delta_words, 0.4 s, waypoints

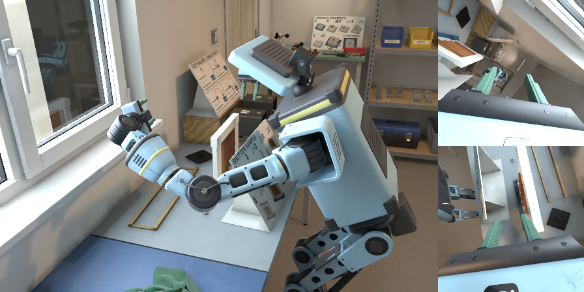R 110 572 1732, -17 87 -47, -94 -1 34, 44. L -260 486 1361, 20 7 98, -33 -94 13, 60. Base. Camera 914, -1 42 91, 100 3 0

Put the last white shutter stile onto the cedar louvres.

done
